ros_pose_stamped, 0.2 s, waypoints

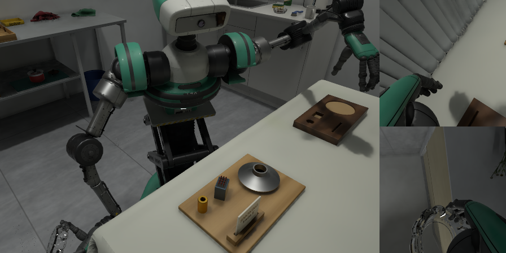R 336 -542 611, -8 -83 55, 83 -35 -42, 96, tips 16 -17 121, 22 115 119, 5 108 125, -12 110 120, -28 103 103. L 417 415 1099, -1 0 -100, -100 0 1, 96, tips 15 12 123, 21 -106 124, 4 -106 125, -13 -107 122, -28 -104 102. Base. Camera 980 -303 1448, -78 28 -57, 33 94 1
right_pose: {position: {x: 0.3358, y: -0.5425, z: 0.6113}, orientation: {x: 0.255, y: 0.401, z: -0.783, w: 0.403}}
right_gripper: {position: 0.0960}
right_thumb: {thumb_x: 0.0161, thumb_y: -0.0167, thumb_z: 0.1206}
right_index: {index_x: 0.0215, index_y: 0.1149, index_z: 0.1187}
right_middle: {middle_x: 0.0045, middle_y: 0.1082, middle_z: 0.1246}
right_ring: {ring_x: -0.0123, ring_y: 0.1100, ring_z: 0.1203}
right_little: {little_x: -0.0284, little_y: 0.1034, little_z: 0.1028}
left_pose: {position: {x: 0.4171, y: 0.4154, z: 1.0993}, orientation: {x: 0.707, y: -0.707, z: -0.003, w: 0.001}}
left_gripper: {position: 0.0960}
left_thumb: {thumb_x: 0.0151, thumb_y: 0.0120, thumb_z: 0.1231}
left_index: {index_x: 0.0211, index_y: -0.1057, index_z: 0.1242}
left_middle: {middle_x: 0.0040, middle_y: -0.1062, middle_z: 0.1253}
left_ring: {ring_x: -0.0125, ring_y: -0.1069, ring_z: 0.1215}
left_little: {little_x: -0.0281, little_y: -0.1044, little_z: 0.1022}
base: {forward: 0.0000, left: 0.0000, turn_left: 0.000}

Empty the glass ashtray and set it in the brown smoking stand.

right_pose: {position: {x: 0.3347, y: -0.5528, z: 0.6102}, orientation: {x: 0.292, y: 0.464, z: -0.744, w: 0.382}}
right_thumb: {thumb_x: 0.0110, thumb_y: 0.0001, thumb_z: 0.1235}
right_index: {index_x: 0.0203, index_y: 0.0988, index_z: 0.1244}
right_middle: {middle_x: 0.0044, middle_y: 0.0989, middle_z: 0.1257}
right_ring: {ring_x: -0.0108, ring_y: 0.0992, ring_z: 0.1233}
right_little: {little_x: -0.0283, little_y: 0.1050, little_z: 0.1020}
left_pose: {position: {x: 0.4171, y: 0.4161, z: 1.0984}, orientation: {x: 0.707, y: -0.707, z: 0.000, w: 0.000}}
base: {forward: 0.0001, left: 0.0001, turn_left: 0.000}
